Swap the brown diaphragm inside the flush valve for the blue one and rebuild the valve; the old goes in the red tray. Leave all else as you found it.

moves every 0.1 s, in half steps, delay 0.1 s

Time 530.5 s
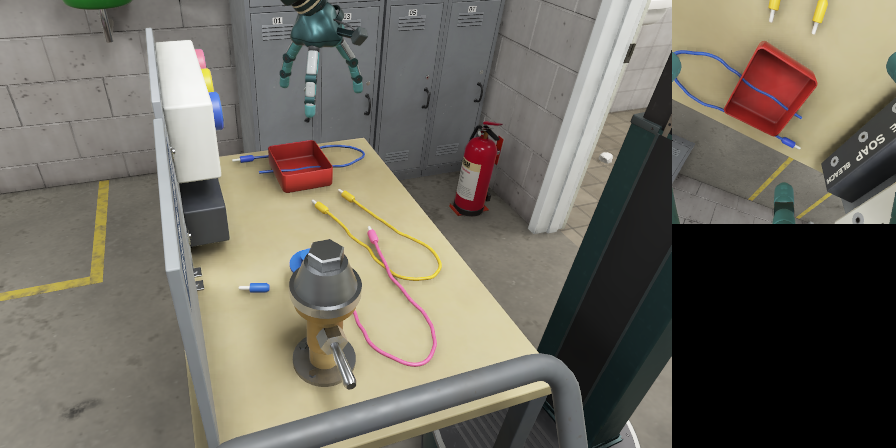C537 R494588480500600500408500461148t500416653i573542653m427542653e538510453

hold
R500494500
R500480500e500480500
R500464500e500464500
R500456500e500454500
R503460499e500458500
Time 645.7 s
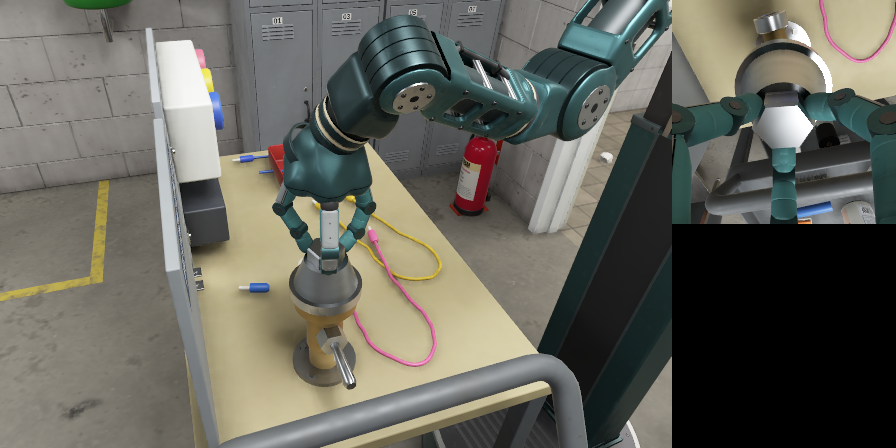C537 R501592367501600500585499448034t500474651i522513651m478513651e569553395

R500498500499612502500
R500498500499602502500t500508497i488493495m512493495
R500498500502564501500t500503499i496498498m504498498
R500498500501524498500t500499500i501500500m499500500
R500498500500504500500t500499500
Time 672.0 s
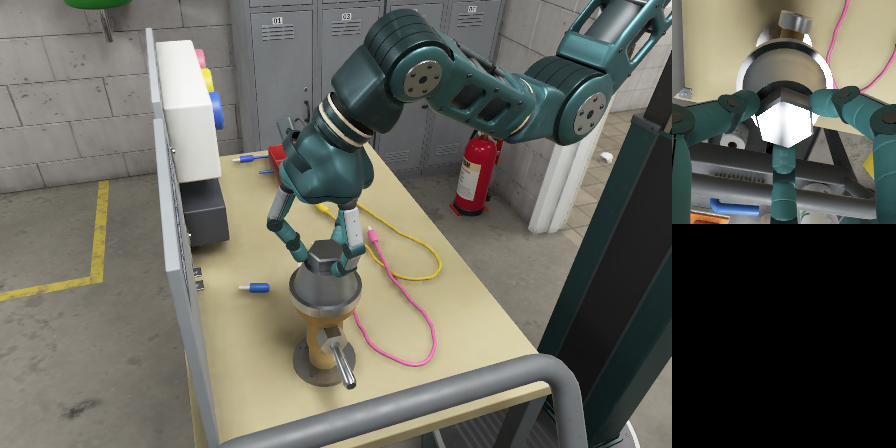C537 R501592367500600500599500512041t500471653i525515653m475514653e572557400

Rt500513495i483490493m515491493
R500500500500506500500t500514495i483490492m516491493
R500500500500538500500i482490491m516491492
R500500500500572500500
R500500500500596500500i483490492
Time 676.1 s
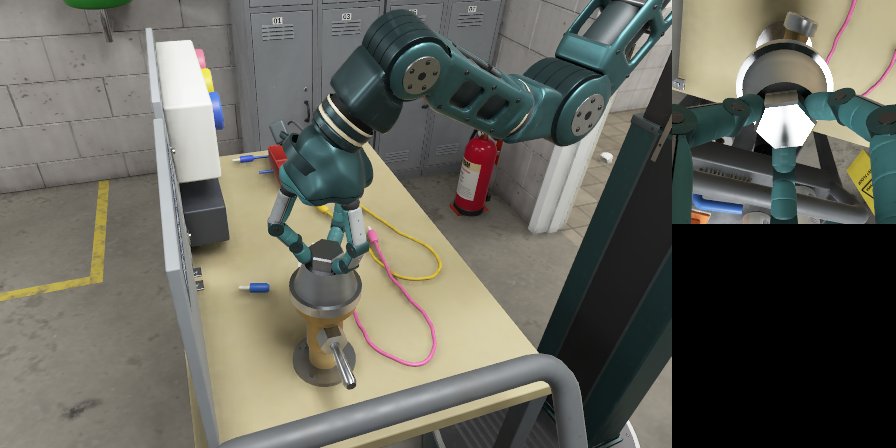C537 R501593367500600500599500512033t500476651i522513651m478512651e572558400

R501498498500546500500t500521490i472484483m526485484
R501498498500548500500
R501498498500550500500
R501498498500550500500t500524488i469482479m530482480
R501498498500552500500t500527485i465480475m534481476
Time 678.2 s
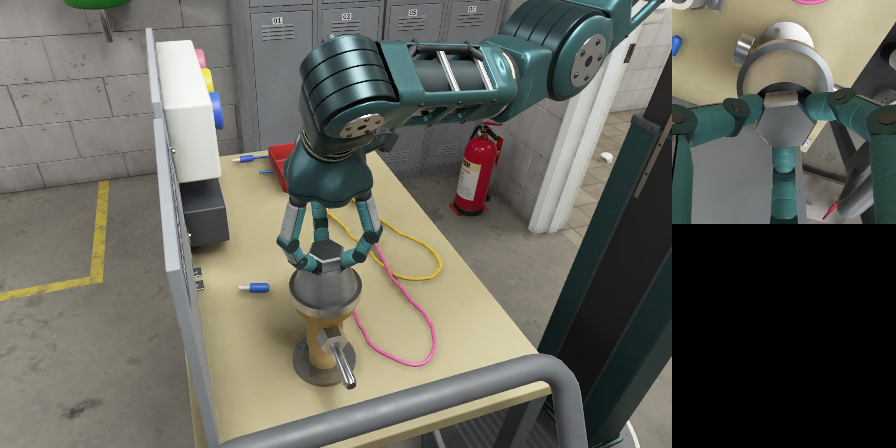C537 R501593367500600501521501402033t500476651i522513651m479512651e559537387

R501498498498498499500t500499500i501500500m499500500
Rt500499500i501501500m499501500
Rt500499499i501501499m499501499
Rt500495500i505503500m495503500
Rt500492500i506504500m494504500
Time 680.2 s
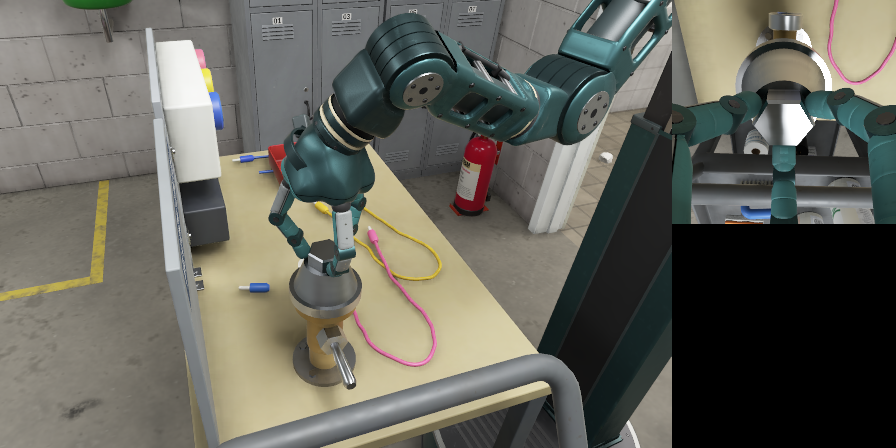C537 R501592367500600501599500484036t500473652i522513653m478513652e571556397

Rt500511496i485491493m512493494
R498498499499502502500t500511496i485491493m513492494
R498498499499512502500t500519491i475485485m522487487
R498498499500524500500t500523489i471483481m527484483
R498498499500532500500t500526486i467480477m530482479
R498498499500538500500t500529484i464479473m534480475
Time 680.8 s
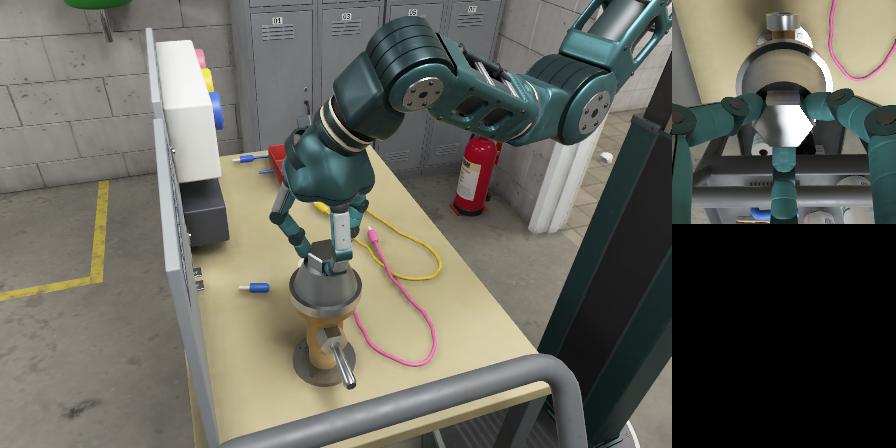C537 R501593367500600500597500476033t500475651i522512652m479512651e571555396

R498498499500544500500t500531482i461477469m537479472
R500498500500546500500i461477469
R500496500499538502500i461477469
R500496500500528500500i461477469
R500496500500524500500
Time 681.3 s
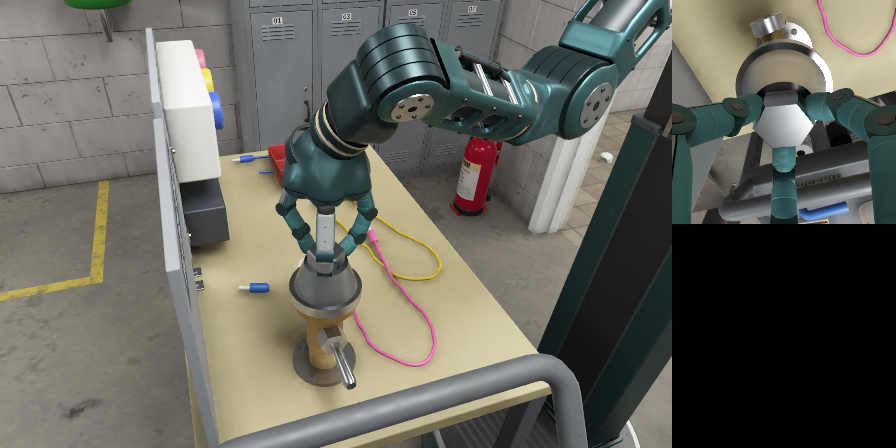C537 R501593367500600500585501447032t500475651i521512652m479512651e569552393

R500496500500524500500
R500496500499522502500
R500496500500522500500
R500496500500534500500
R500496500500544500500
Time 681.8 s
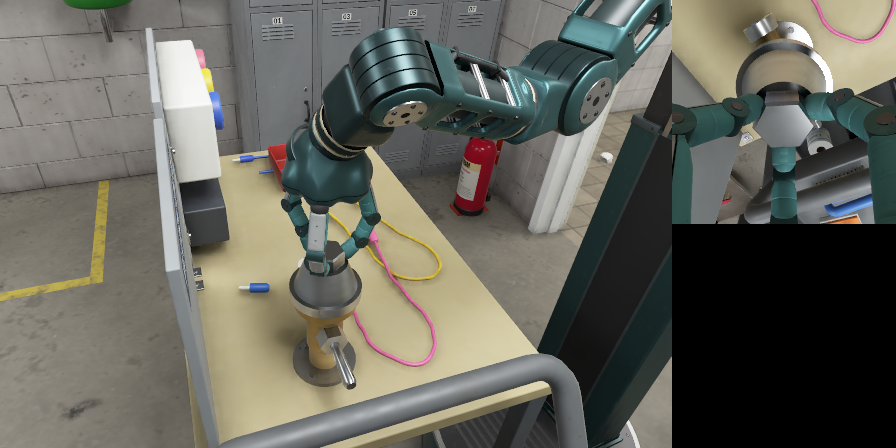C537 R501593367500600501573500431032t500475651i521512652m479512651e566548391

R500496500499538502500
R500496500499528502500
R500496500500522500500
R500500500500498500500
Ri461476469
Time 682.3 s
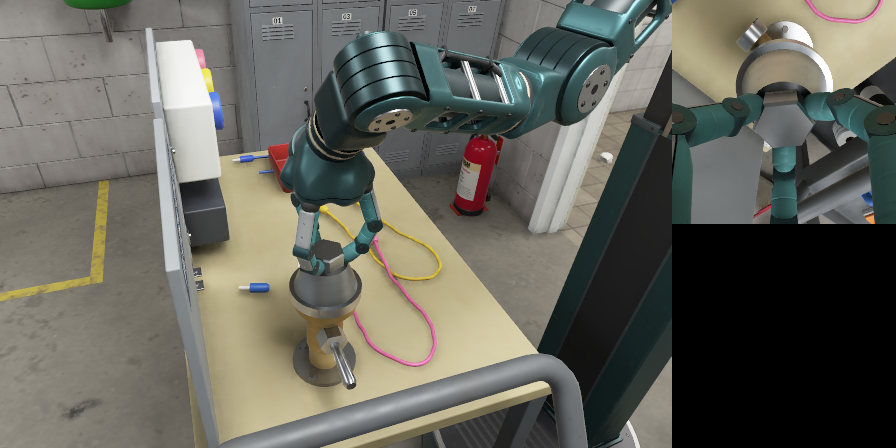C537 R501593367500600501556501417032t500475651i521512652m479512651e564545389

Ri461476469
Ri462476469
Ri462476469
Ri462476469
R500498500500510500500i462476469
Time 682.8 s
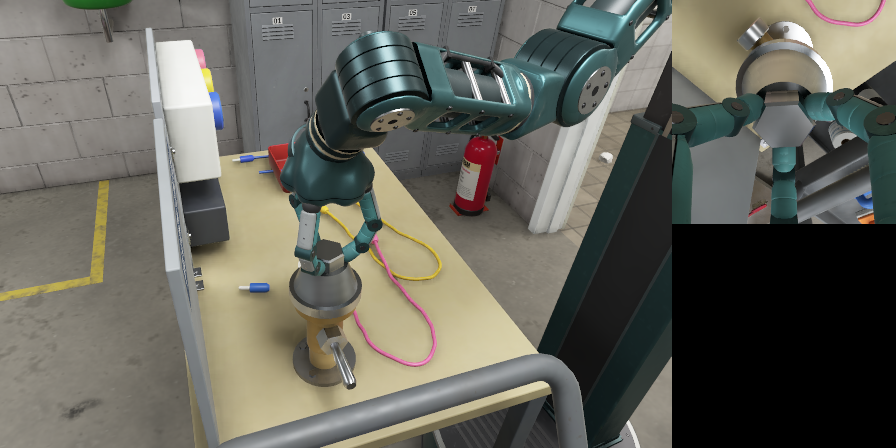C537 R501593367500600501560501420032t500475651i521512652m479512651e565546390

R500498500500516500500i462476469
R500498500498516499500i462476469
Ri462476469
Ri462476469
Ri462476469
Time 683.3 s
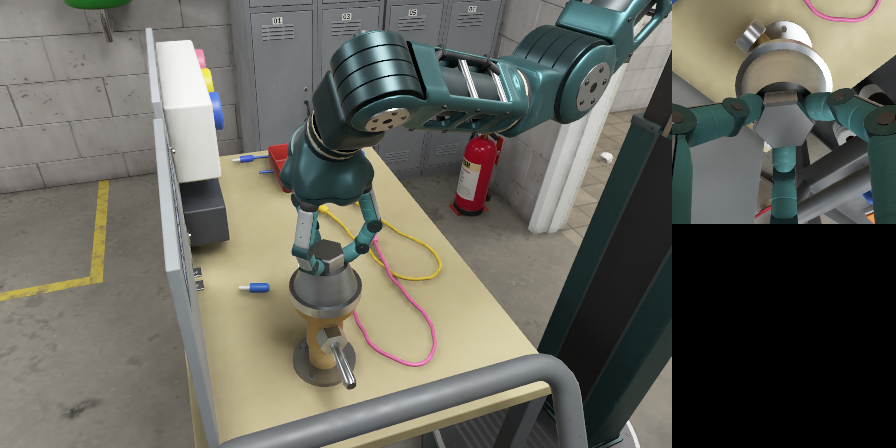C537 R501593367500600500556500417032t500475651i521512652m479512651e564545389

Rt500527485i466478475m532481477
R502500501499504502500t500512495i484490492m515491493
R502500501499498502500t500499500i500500501m500500501
R500500500500498500500t500499500i501500500m499500500
R500500500t500499500i501501500m499501500
Rt500499499i501501499m499501499
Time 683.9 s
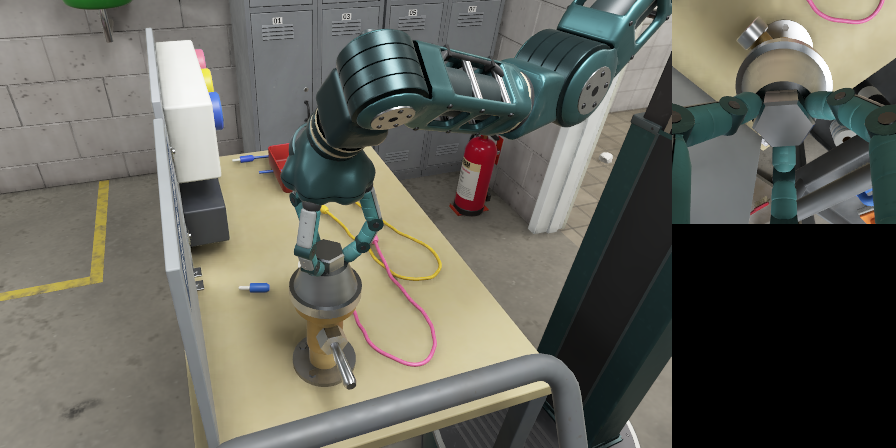C537 R501593367499600500559500420036t500473651i523513653m477513652e565546390

Rt500496500i504502500m496502500
Rt500488501i511506500m489506500
R502498501500500500500t500485501i514508500m486508500
R502490501t500489501i511506500m489506501
R500478500
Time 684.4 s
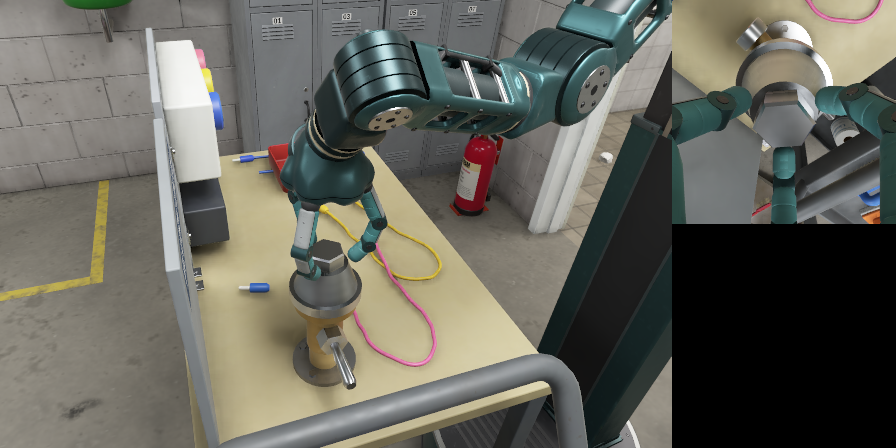C537 R501593367500600500558500419058t500462652i532519652m468518652e565546390

R500454500500494500500
R502434501500486500500t500499500
R511434505500476500500
R522444510500468500500
R533464516501462498500
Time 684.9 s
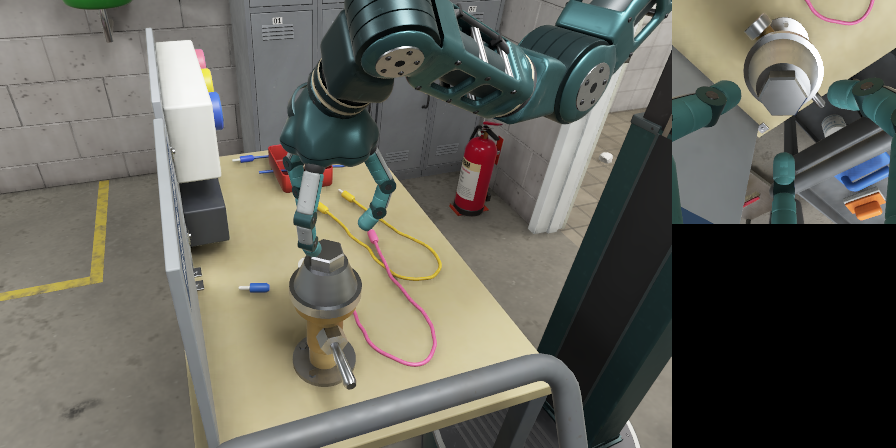C537 R502580367499600500566500425070t500457652i538522652m463522653e565546390

R540478520501462498500
R541488521500462500500
R540490520500464500500
R530492516500472500500
R520494509500482500500
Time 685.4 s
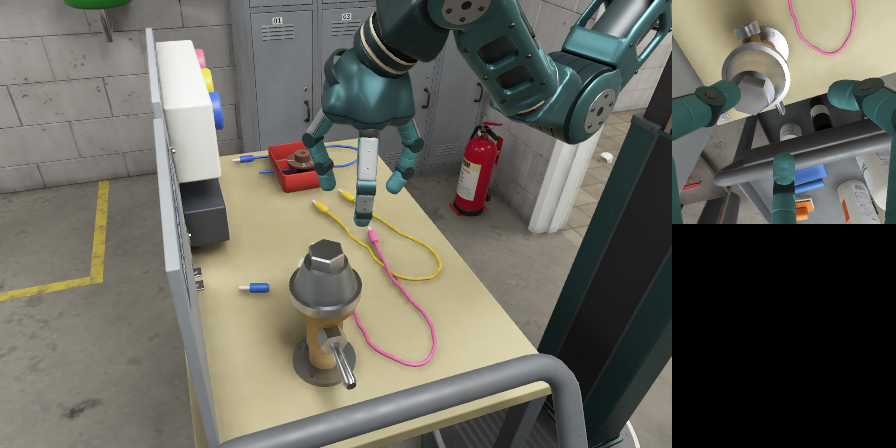C537 R513574373499600500589500454070t500457652i538522652m463522653e573556395

R511498505501490498500
hold
hold
hold
hold
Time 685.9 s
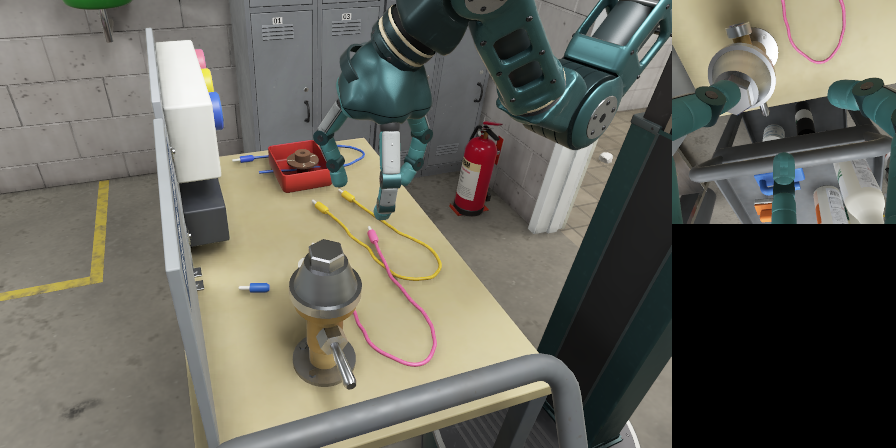C537 R515573374500600500592500460070t500457652i538522652m463522653e573556396

hold
hold
hold
hold
hold
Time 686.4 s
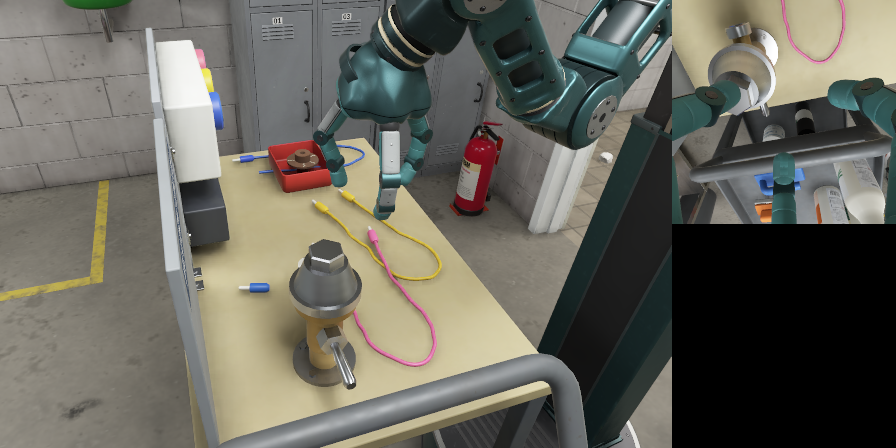C537 R515573374500600500592500460070t500457652i538522652m463522653e573556396

hold
hold
hold
hold
hold
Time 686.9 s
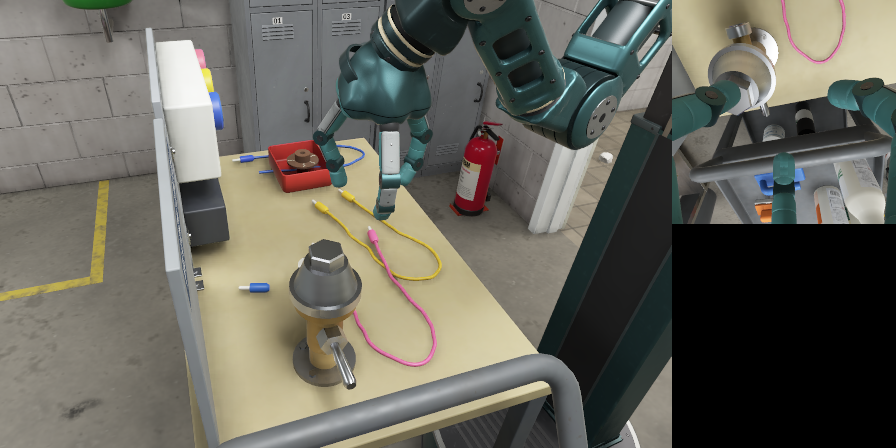C537 R515573374500600500592500460070t500457652i538522652m463522653e573556396

done
